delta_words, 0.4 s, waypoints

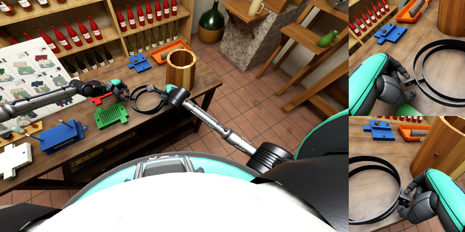R -48 576 392, -34 94 3, 13 1 99, 16, tips 15 25 124, 15 68 125, 6 44 74, -10 40 67, -22 39 60. L -242 576 416, 33 94 -4, -14 0 -99, 15, tips 15 -25 125, 15 -68 126, 6 -43 75, -10 -40 66, -21 -39 59. Base. Head -8 62. Camera 1459, 0 89 47, 100 0 0

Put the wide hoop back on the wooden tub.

R down 1 tipaway 0 close 6t500504500i500495500m500500500r500500500l500500500 L right 0 tipaway 0 close 8t500494500i500506500m500501500r500500500l500500500 B500500500
